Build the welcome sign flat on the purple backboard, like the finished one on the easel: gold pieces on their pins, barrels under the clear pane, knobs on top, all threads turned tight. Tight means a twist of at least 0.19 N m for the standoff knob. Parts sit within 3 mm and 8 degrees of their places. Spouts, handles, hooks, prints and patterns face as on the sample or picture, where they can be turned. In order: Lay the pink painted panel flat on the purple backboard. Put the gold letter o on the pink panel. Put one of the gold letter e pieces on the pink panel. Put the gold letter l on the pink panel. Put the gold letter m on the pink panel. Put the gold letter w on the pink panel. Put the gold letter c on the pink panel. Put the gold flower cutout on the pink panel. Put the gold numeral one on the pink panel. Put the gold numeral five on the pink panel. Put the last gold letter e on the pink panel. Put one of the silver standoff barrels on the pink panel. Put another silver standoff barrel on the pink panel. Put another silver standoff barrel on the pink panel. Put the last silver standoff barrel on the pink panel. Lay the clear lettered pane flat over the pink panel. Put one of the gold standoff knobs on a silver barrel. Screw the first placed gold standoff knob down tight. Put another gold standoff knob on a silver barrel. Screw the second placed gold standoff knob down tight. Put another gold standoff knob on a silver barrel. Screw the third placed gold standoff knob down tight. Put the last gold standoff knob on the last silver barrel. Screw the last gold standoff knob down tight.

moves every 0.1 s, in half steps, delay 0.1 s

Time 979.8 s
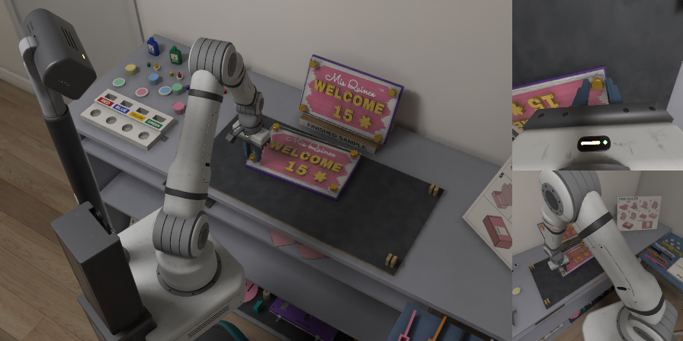C548 R483859588500600501414499552030e466724539

R500498500499382499500
R501498499499382499500
R500500500500382500500
R500500500500382500500
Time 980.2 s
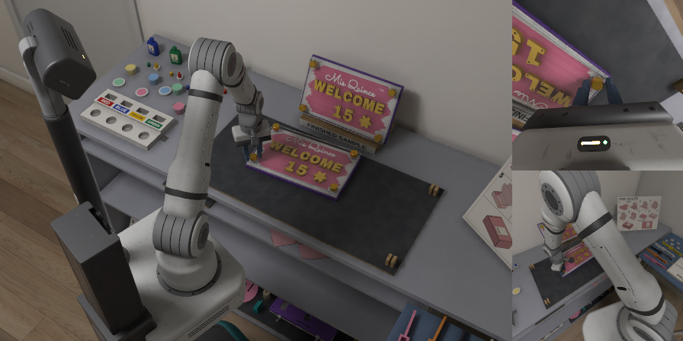C548 R483859588500600500403500476030e466724539

R500500500500382500500
R500500500500382500500
R500500500500382500500
R500500500500382500500
